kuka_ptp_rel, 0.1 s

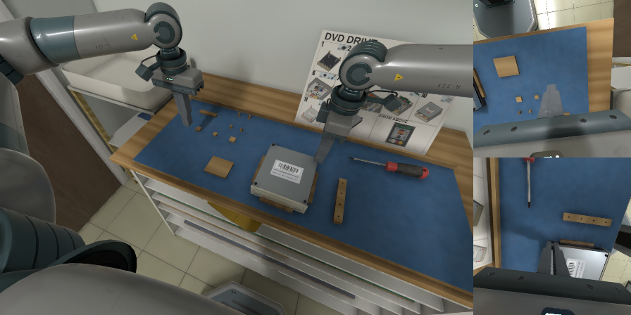R joints 103 21 -104 103 -80 78 -8, 562 -38 65, -1 0 -100, -100 2 1, 6. L joints 99 64 -93 117 -85 92 -128, 522 362 94, 1 -1 -100, 1 100 -1, 0. Torso joints 590. Camera 126 31 511, 59 25 -77, 39 -92 0

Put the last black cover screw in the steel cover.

R: PTP_REL {A1 0.00, A2 -0.03, A3 0.00, A4 -0.08, A5 0.06, A6 0.06, A7 -0.05}
R: GRIP(20.9)
L: GRIP(1.0)
